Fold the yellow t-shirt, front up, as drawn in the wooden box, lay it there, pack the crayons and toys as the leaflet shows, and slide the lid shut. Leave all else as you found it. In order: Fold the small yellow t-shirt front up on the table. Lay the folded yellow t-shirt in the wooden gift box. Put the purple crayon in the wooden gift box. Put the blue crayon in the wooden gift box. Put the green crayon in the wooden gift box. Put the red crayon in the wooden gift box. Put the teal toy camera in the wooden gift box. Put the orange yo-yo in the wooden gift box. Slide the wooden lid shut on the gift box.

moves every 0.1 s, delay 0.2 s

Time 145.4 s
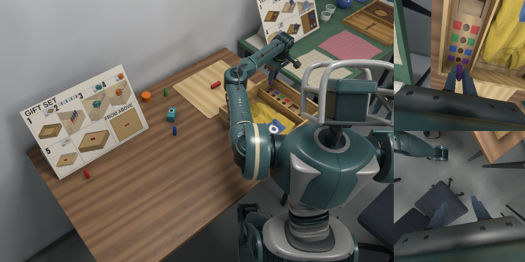C550 R677753475500600500476500597054e731710424 L585768549494600508423500436015e536719492

hold
hold
L500503502
L499506504
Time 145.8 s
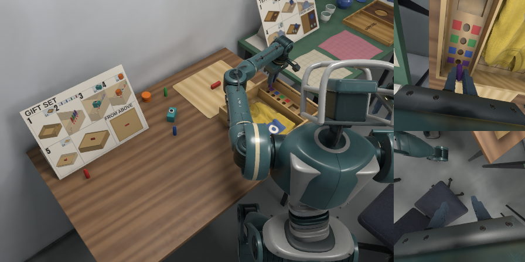C550 R677753475500600500476500597054e731710424 L585770549494600508423500436015e536720492

L499510504
L499512504
L500513503
L500513501
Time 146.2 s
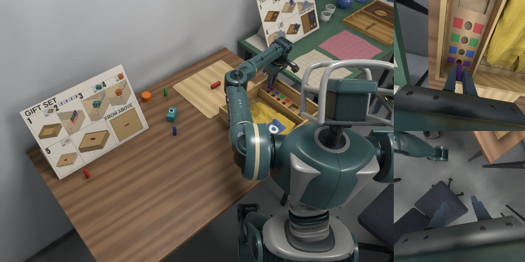C550 R677753475500600500476500597054e731710424 L585774551494600508423500436015e537722492

L500512500
L500509500
L500505500
hold
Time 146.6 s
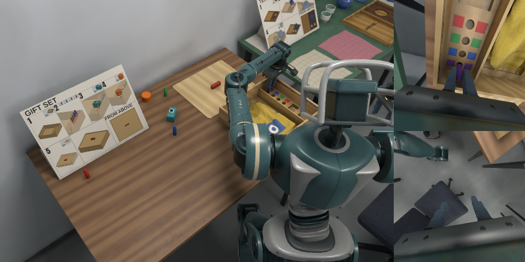C550 R677753475500600500476500597054e731710424 L585778551494600508423500436015e537724492

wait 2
L500501500
L500502500
L500504500
L500505500
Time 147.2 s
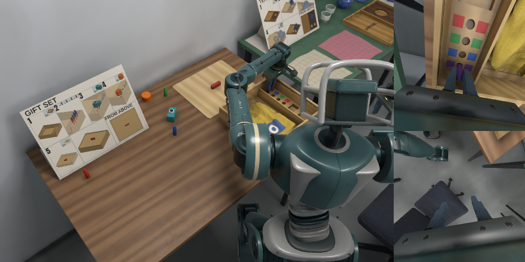C550 R677753475500600500476500597054e731710424 L585779551494600508423500436015e537725492

L500505500
L500505500
L500505500
L500505500
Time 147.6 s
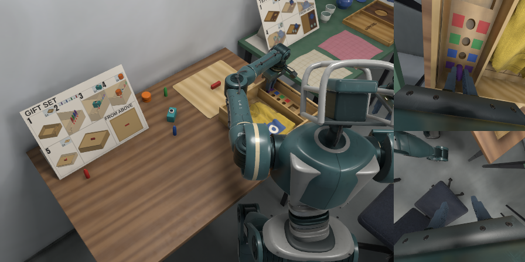C550 R677753475500600500476500597054e731710424 L585781551494600508423500436015e537726492

L500505500
L500505500
L500504500
L500503500
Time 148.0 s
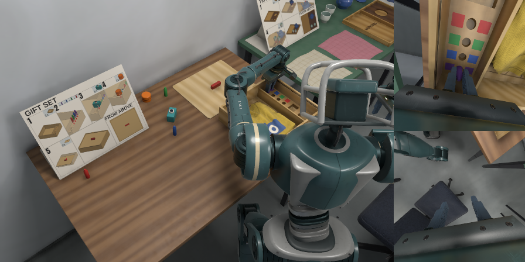C550 R677753475500600500476500597054e731710424 L585783551494600508423500436015e537727492

L500502500
hold
hold
L500502500500500500511
hold
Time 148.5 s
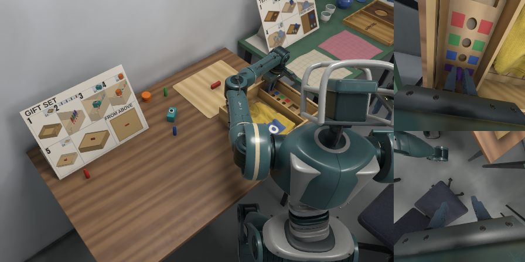C550 R677753475500600500476500597054e731710424 L585784551494599508423500436015e537727492

hold
hold
hold
hold
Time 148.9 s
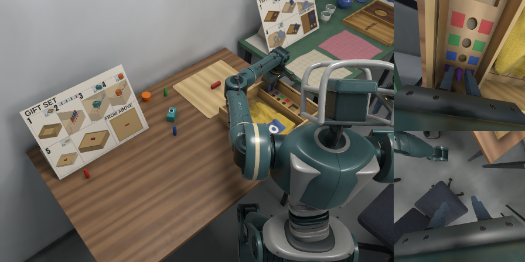C550 R677753475500600500476500597054e731710424 L585785551494599508423500436026e537728492

hold
L500492500e500492501
L500483500
L500475500
L500472500
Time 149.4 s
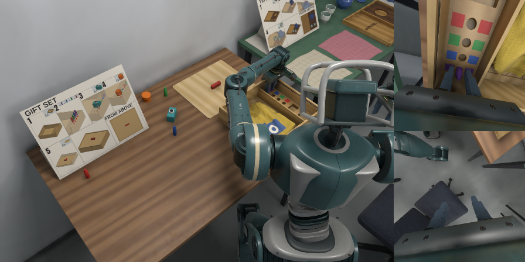C550 R677753475500600500476500597054e731710424 L585783551494599508423500436026e537727492

L500471501
L500472501
L500475500
L500480500
